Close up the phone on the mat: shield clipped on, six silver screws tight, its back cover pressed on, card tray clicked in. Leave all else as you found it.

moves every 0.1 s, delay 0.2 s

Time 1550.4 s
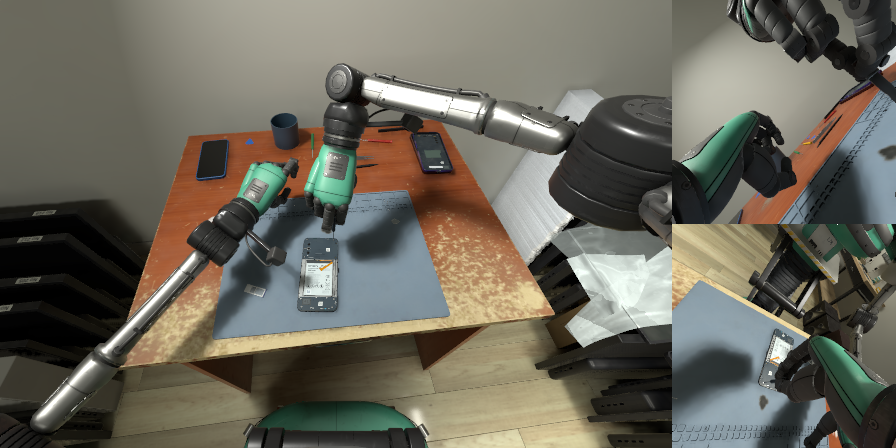C552 R502599330493599508478507403000t513538625i521548622m504554623r491533567l481534562e568537297 L478605358527564572461576448010t517471607i518435608m506457574r490460566l479460560e413591239 E500544

hold
R500499499500502500500
R500499499500504500500
hold
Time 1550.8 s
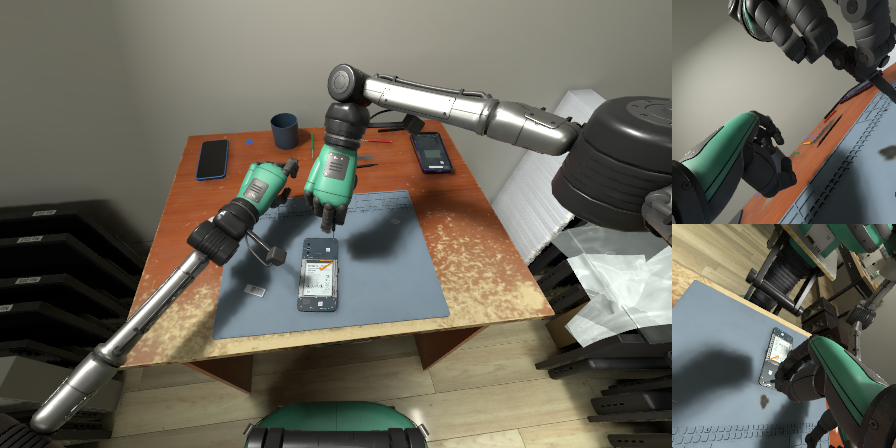C552 R502599330494599508476506403000t513538625i521548622m504554623r491533567l481534562e568537297 L478605358527564572461576448010t517471607i518435608m506457574r490460566l479460560e413591239 E500544

hold
R500500500
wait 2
R500500500500502500500
R500500500500504500500
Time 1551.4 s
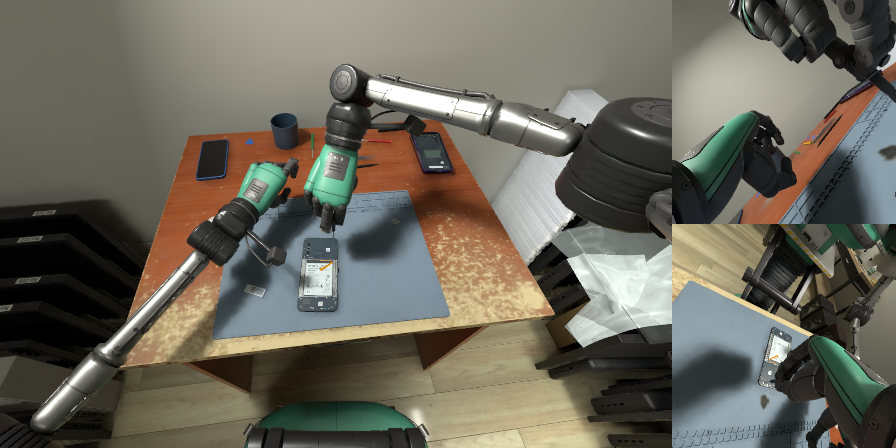C552 R502599329494599508473506404000t513538625i521548622m504554623r491533567l481534562e569537297 L478605358527564572461576448010t517471607i518435608m506457574r490460566l479460560e413591239 E500544

hold
hold
hold
R500499499500502500500
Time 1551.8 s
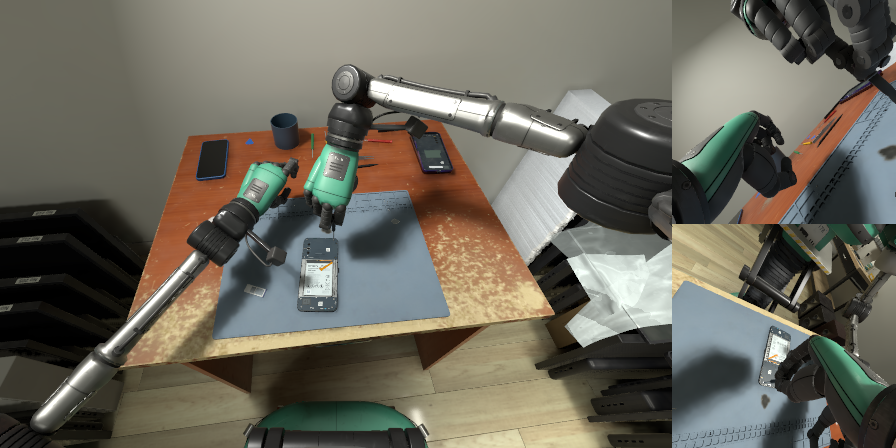C552 R502599329494599508470506405000t513538625i521548622m504554623r491533567l481534562e570538296 L478605358527564572461576448010t517471607i518435608m506457574r490460566l479460560e413591239 E500544

R500499499500504500500
hold
hold
hold
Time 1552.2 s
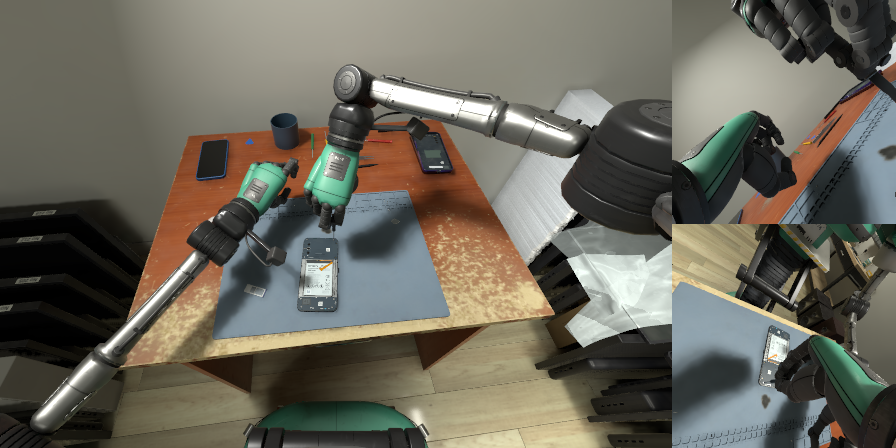C552 R502599329495599508466506406000t513538625i521548622m504554623r491533567l481534562e571538296 L478605358527564572461576448010t517471607i518435608m506457574r490460566l479460560e413591239 E500544

R500500500500502500500
R500500500500504500500
hold
hold
hold
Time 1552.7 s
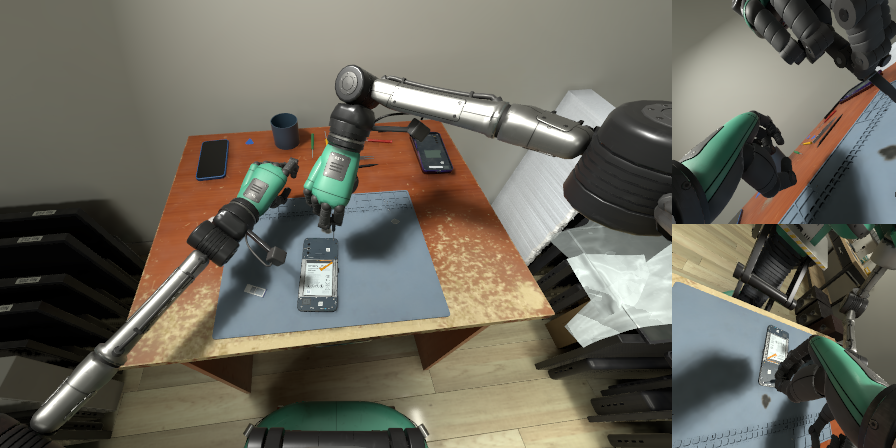C552 R502599329495599509463506407000t513538625i521548622m504554623r491533567l481534562e572538296 L478605358527564572461576448010t517471607i518435608m506457574r490460566l479460560e413591239 E500544

R499500499500502500500
R500500499500503500500
R500500499500503500500
R500499500
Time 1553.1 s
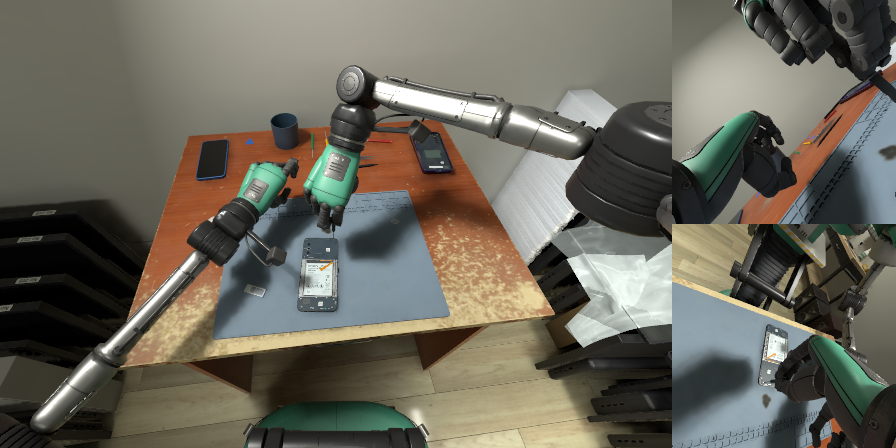C552 R502599329495599509460506408000t513538625i521548622m504554623r491533567l481534562e572538296 L478605358527564572461576448010t517471607i518435608m506457574r490460566l479460560e413591239 E500544

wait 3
R500500500
R500501500
hold
hold
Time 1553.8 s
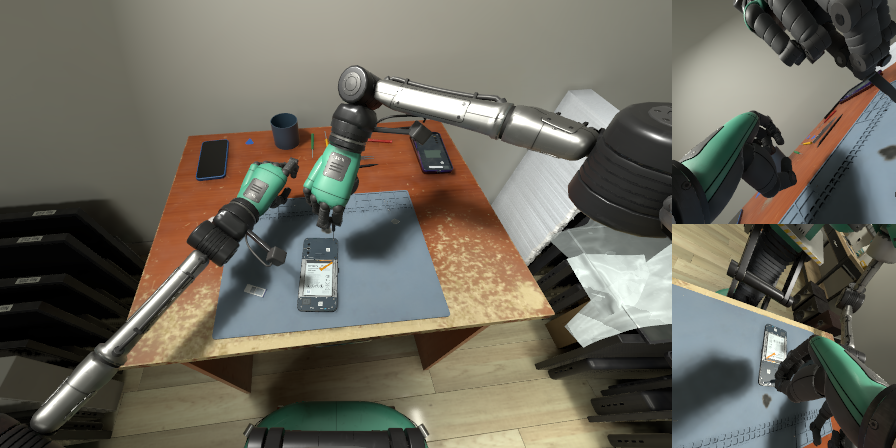C552 R502599329495599509460506409000t513538625i521548622m504554623r491533567l481534562e572538296 L478605358527564572461576448010t517471607i518435608m506457574r490460566l479460560e413591239 E500544

hold
hold
R500499499
hold
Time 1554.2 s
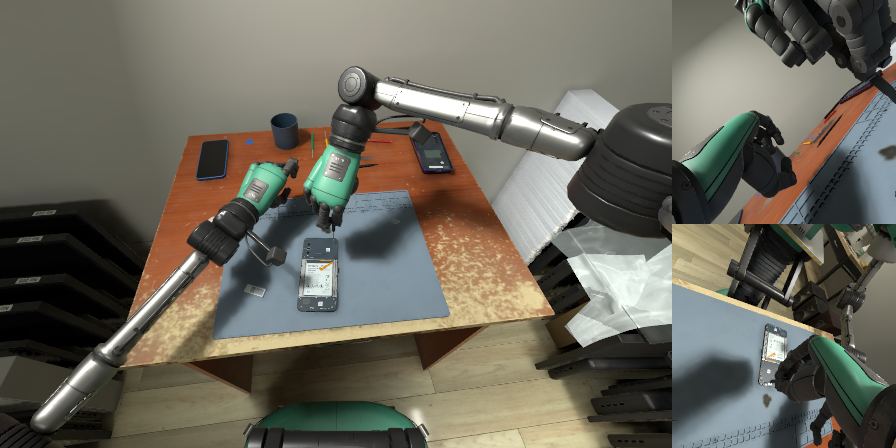C552 R502599329495599509460506409000t513538625i521548622m504554623r491533567l481534562e572538296 L478605358527564572461576448010t517471607i518435608m506457574r490460566l479460560e413591239 E500544

R500499500500501500500
R500499500500502500500
R500499500500504500500
R500500499500504500500
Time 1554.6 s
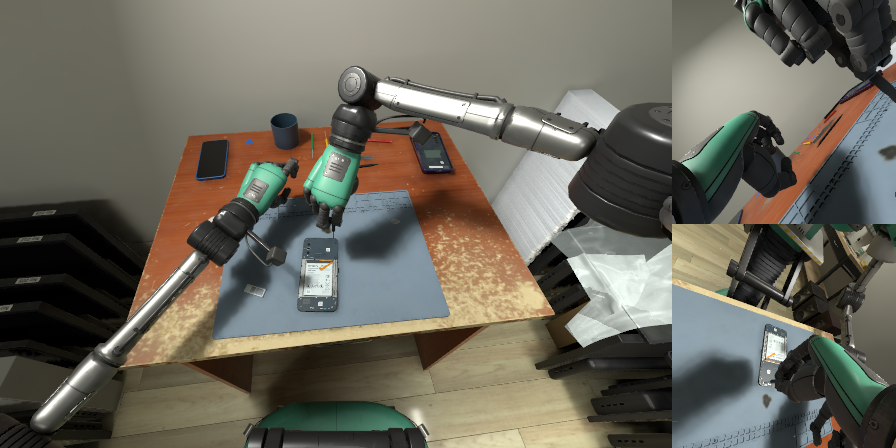C552 R502599329495599509458506409000t513538625i521548622m504554623r491533567l481534562e573538296 L478605358527564572461576448010t517471607i518435608m506457574r490460566l479460560e413591239 E500544

R500500500500503500500
hold
hold
hold
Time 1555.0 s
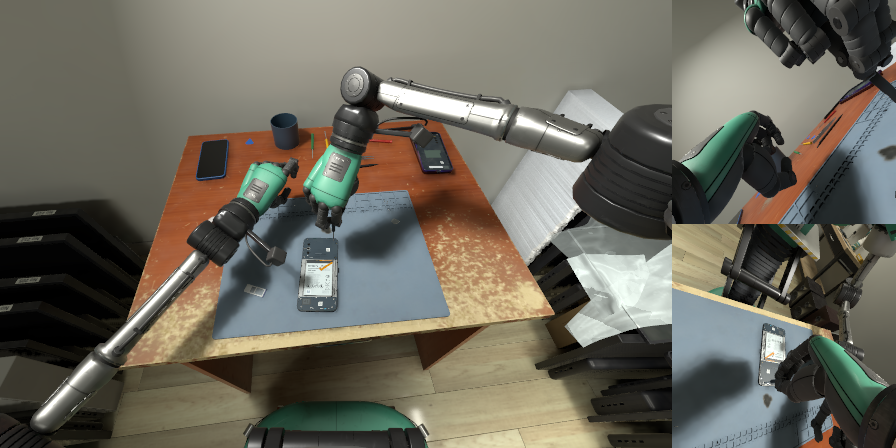C552 R502599329496599509455506411000t513538625i521548622m504554623r491533567l481534562e574538296 L478605358527564572461576448010t517471607i518435608m506457574r490460566l479460560e413591239 E500544

R500500499500502500500
R500500499500503500500
R500500499500503500500
hold
R500499500
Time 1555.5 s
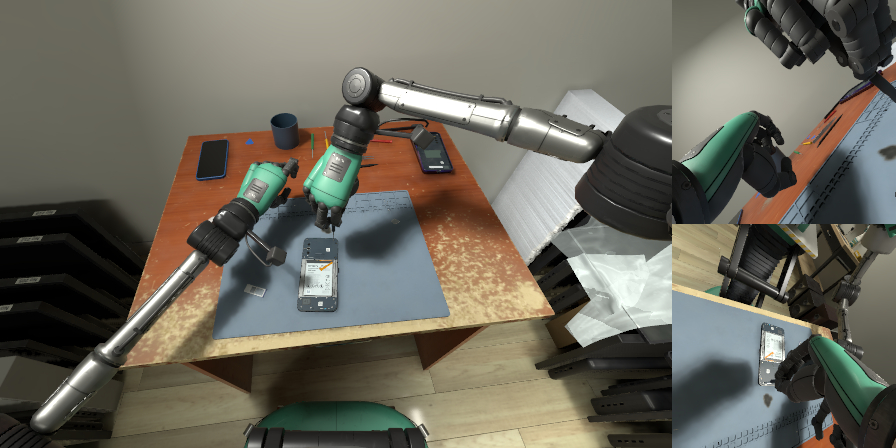C552 R502599329496599509452506412000t513538625i521548622m504554623r491533567l481534562e574539295 L478605358527564572461576448010t517471607i518435608m506457574r490460566l479460560e413591239 E500544

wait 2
R500500500500502500500e502496500
R500500500500503500500
R500499499500503500500
R500500499
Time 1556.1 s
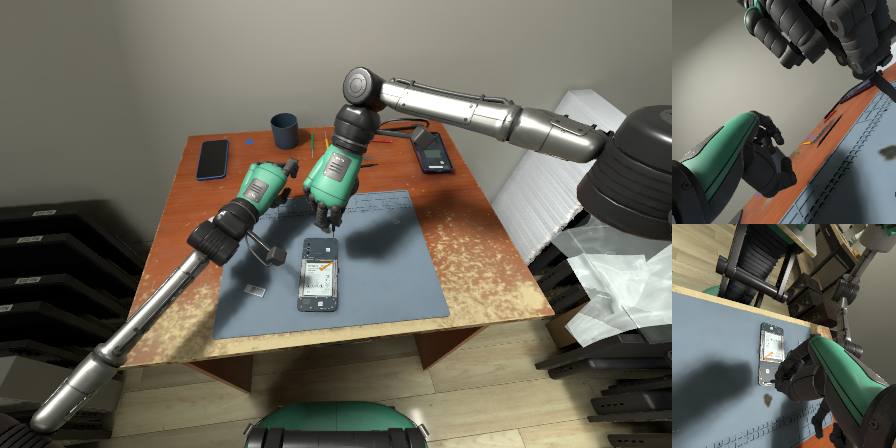C552 R502599329496599509450506414000t513538625i521548622m504554623r491533567l481534562e575537295 L478605358527564572461576448010t517471607i518435608m506457574r490460566l479460560e413591239 E500544

hold
R500500500
hold
R500499500500501500500
R500499500500503500500
R500500500500503500500
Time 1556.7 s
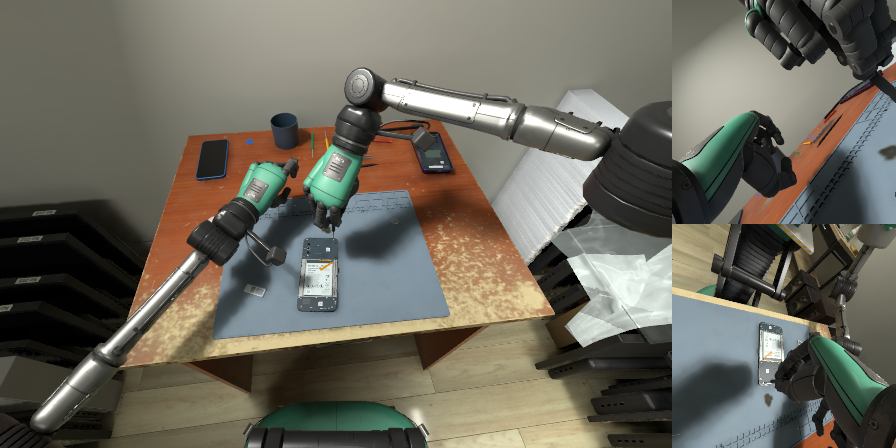C552 R502599329496600509449506414000t513538625i521548622m504554623r491533567l481534562e575537295 L478605358527564572461576448010t517471607i518435608m506457574r490460566l479460560e413591239 E500544

hold
hold
hold
R500499499500502500500
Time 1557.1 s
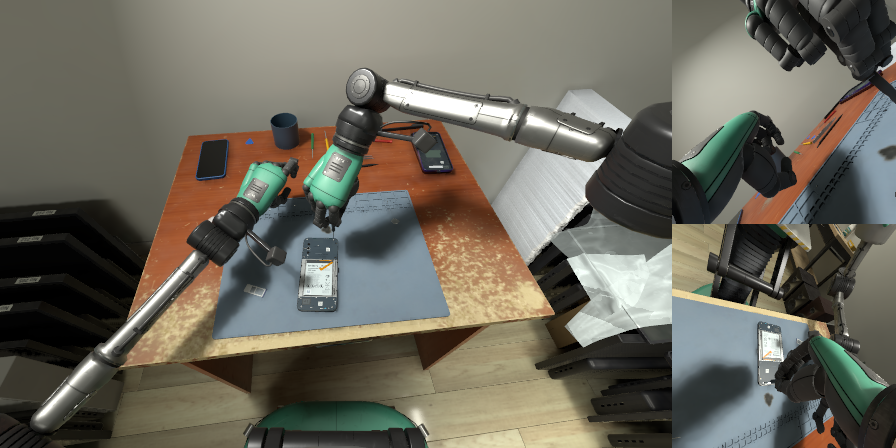C552 R502599329497600509446506416000t513538625i521548622m504554623r491533567l481534562e576538295 L478605358527564572461576448010t517471607i518435608m506457574r490460566l479460560e413591239 E500544

R500499499500504500500
hold
hold
R500500500
R500501500
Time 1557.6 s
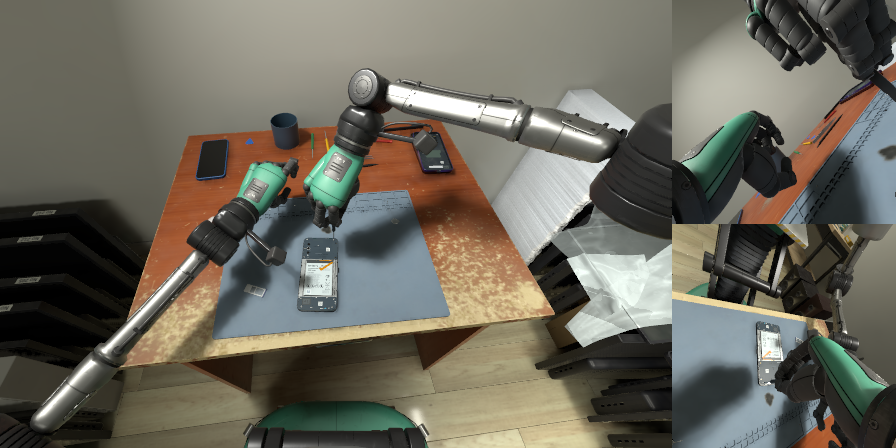C552 R502599329497600509443506418000t513538625i521548622m504554623r491533567l481534562e577538295 L478605358527564572461576448010t517471607i518435608m506457574r490460566l479460560e413591239 E500544

hold
hold
hold
R500501500
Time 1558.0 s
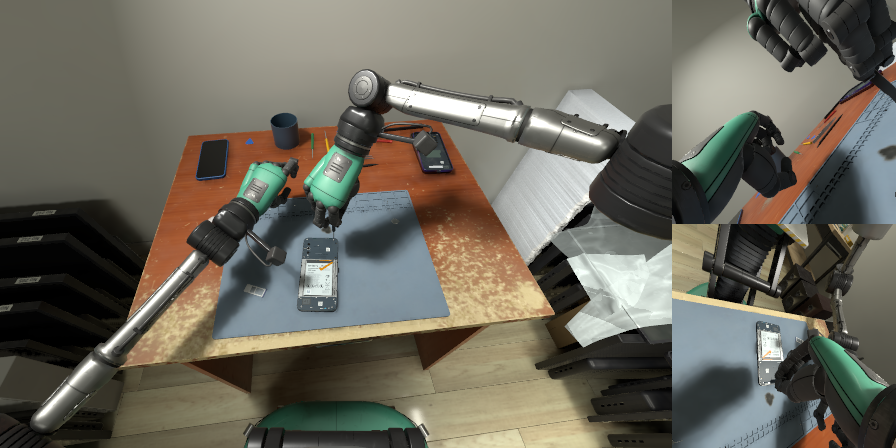C552 R502599329497600509443506418000t513538625i521548622m504554623r491533567l481534562e577538295 L478605358527564572461576448010t517471607i518435608m506457574r490460566l479460560e413591239 E500544

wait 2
R501501500500501500500
R500501500500504500500
R500501499500508500500
R500501499500511500500
R500501499500514500500
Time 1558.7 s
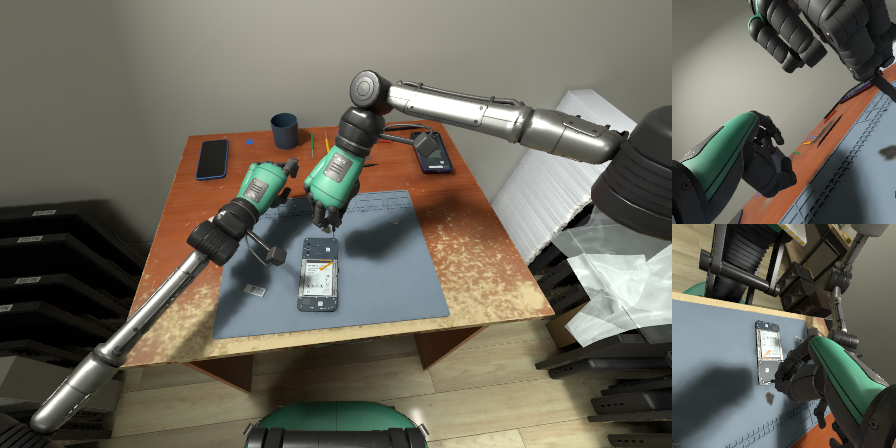C552 R502599329498599510438506422000t513538625i521548622m504554622r491533567l481534562e578538294 L478605358527564572461576448010t517471607i518435608m506457574r490460566l479460560e413591239 E500544

R499500499500515500500
R499500500500516500500
R499500500500516500500e511496496
R500501500499515500500
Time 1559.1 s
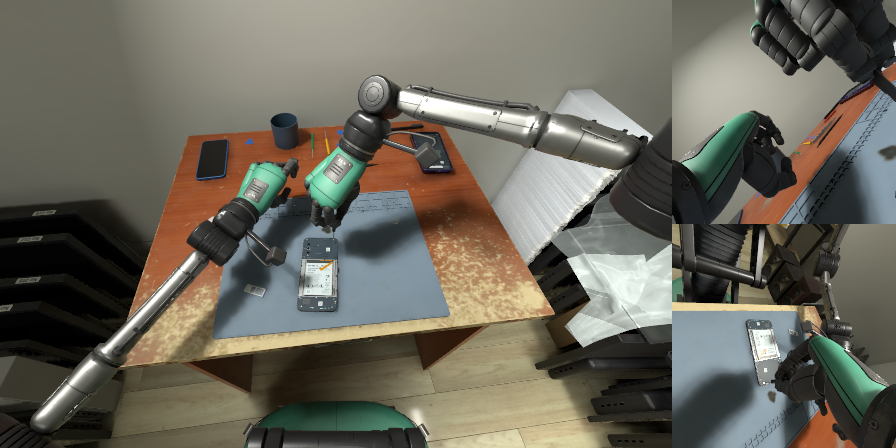C552 R502599329500599510423506437000t513538625i521548622m504554622r491533567l481534562e583538293 L478605358527564572461576448010t517471607i518435608m506457574r490460566l479460560e413591239 E500544

R500500499500513500500
R499501499500510500500
R499500500500506500500
hold
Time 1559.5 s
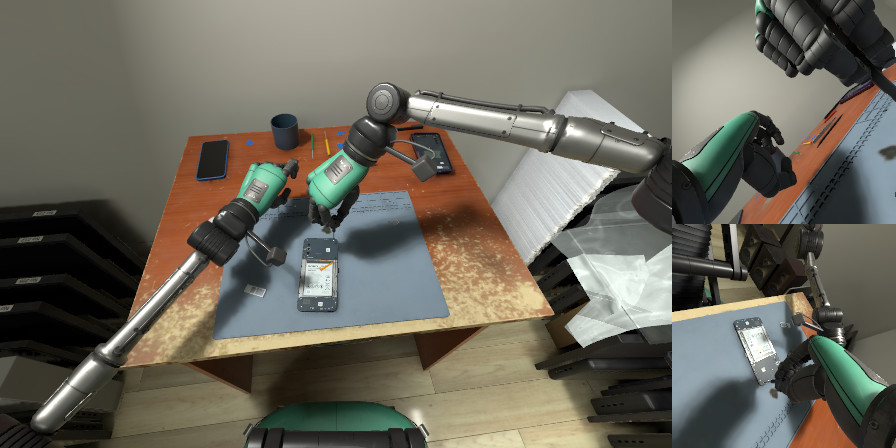C552 R501599328501599510414506450000t513538625i521548622m504554622r491533567l481534562e586537291 L478605359527564572461576448010t517471607i518435608m506457574r490460566l479460560e413591239 E500544

hold
hold
R500501500500505500500
R500501500500510500500
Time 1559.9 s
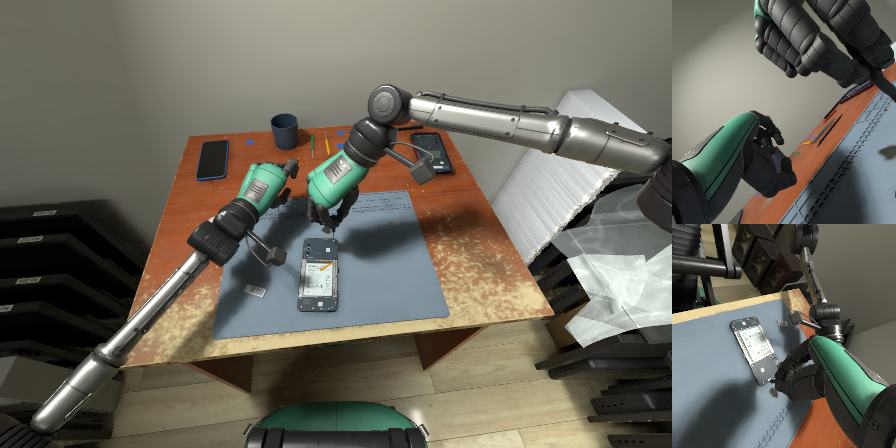C552 R501599328502600510413506451000t513538625i521548622m504554622r491533567l481534562e587537291 L478605359527564572461576448010t517471607i518435608m506457574r490460566l479460560e413591239 E500544

R500501499500514500500
R499500499500517500500
R499500500500519500500e509492497
R498501500500519500500
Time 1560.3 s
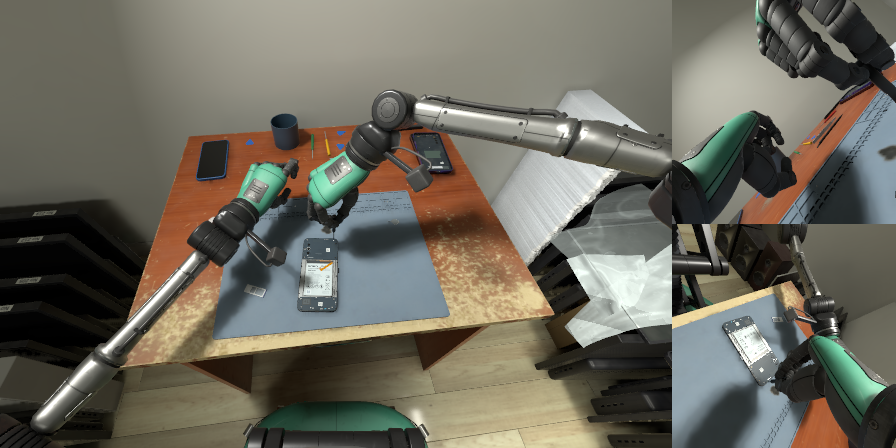C552 R501599328503600509406506467000t513538625i521548622m504554622r491533567l481534562e590537290 L478605359527564572461576448010t517471607i518435608m506457574r490460566l479460560e413591239 E500544

R499501500500519500500
R499500500500519500500
R499500500499519500500
R499500500500519500500
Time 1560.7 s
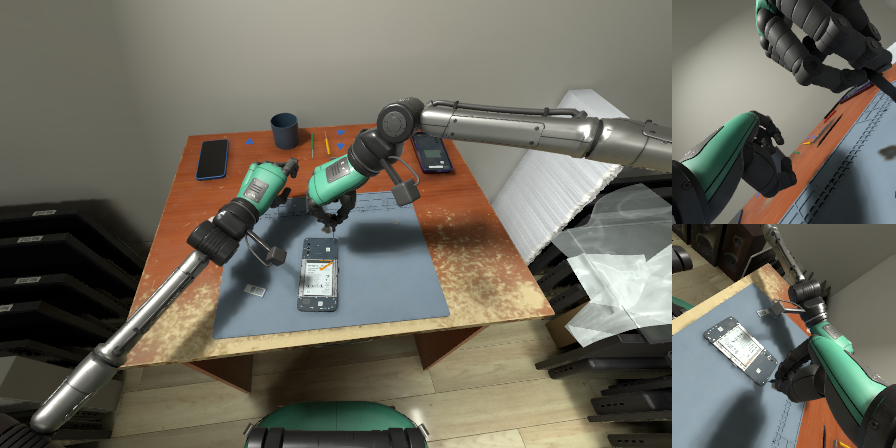C552 R501599328506600508400506493000t513538625i521548622m504554622r491533567l481534562e593533289 L478605358527564572461576448010t517471607i518435608m506457574r490460566l479460560e413591239 E500544

R499501500500519499500
R498501500500519500500e501489500
R498500501500519500500
R499500501500518500500
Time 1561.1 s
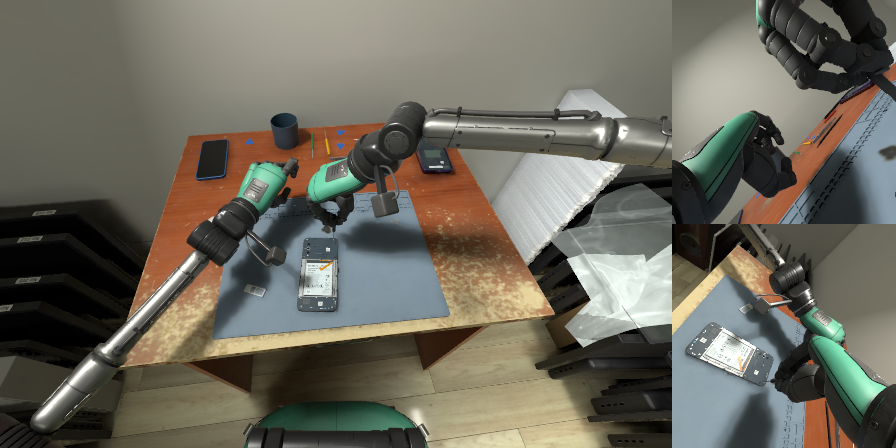C552 R500599328508600506402507520000t513538625i521548622m504554622r491533567l481534562e594530288 L478605358527564572461576448010t517471607i518435608m506457574r490460566l479460560e413591239 E500544

R499501500500516500500
R499501500499513500500
hold
R500500500500503500500
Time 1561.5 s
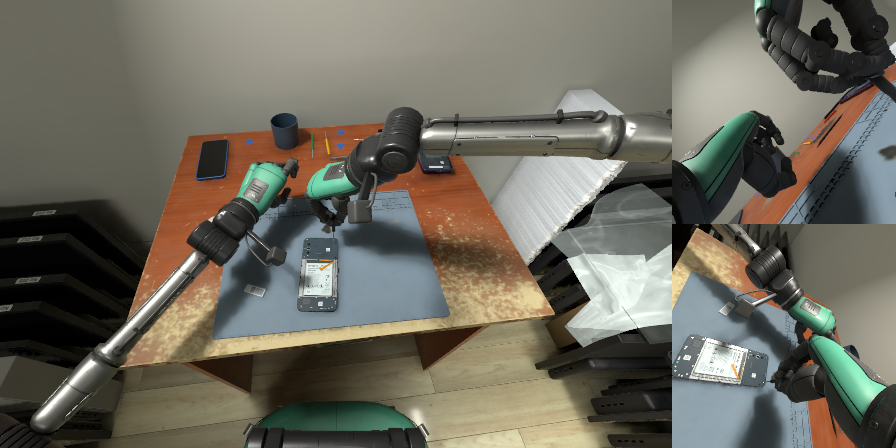C552 R500599328509600504409506541000t513538625i521548622m504554622r491533567l481534562e594528288 L478605358527564572461576448010t517471607i518435608m506457574r490460566l479460560e413591239 E500544

hold
hold
hold
R500501501500504499500
